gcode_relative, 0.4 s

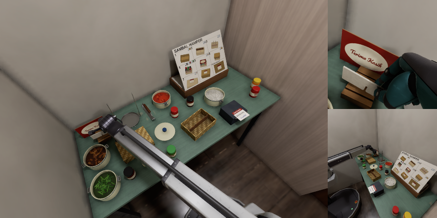R 913 96 97, 14 23 -96, 95 -30 6, 0, tips 15 40 123, 24 54 121, 6 54 123, -8 29 68, -17 31 60. Base. Camera 262 128 847, 49 -40 -77, -72 -69 -11

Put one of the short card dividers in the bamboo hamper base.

G91 G1 X-56.2 Y-58.5 Z11.6 A-0.4 B-0.2 C-13.4 S0.0
